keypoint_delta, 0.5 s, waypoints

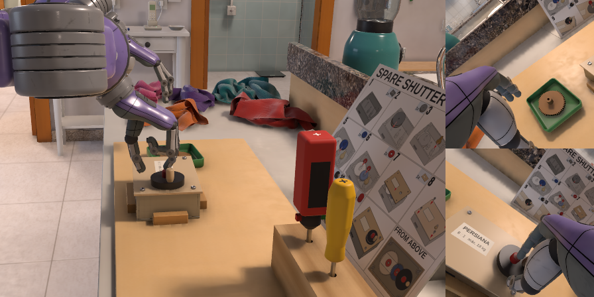R -106 342 873, 2 100 0, 98 -2 19, 18, tips 15 23 124, 15 68 124, 6 43 74, -10 40 66. L -167 296 1164, 0 100 0, -98 0 -18, 85, tips 15 3 124, 21 -96 126, 4 -97 125, -12 -98 122. Base. Camera 445, 1 33 94, 100 -3 0

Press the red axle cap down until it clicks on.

R505492501490499497498501499t500500500i500506502m500500499r500500500 L501500500495501500504500502t500499500i499501500m500500500r500500500 B500500500
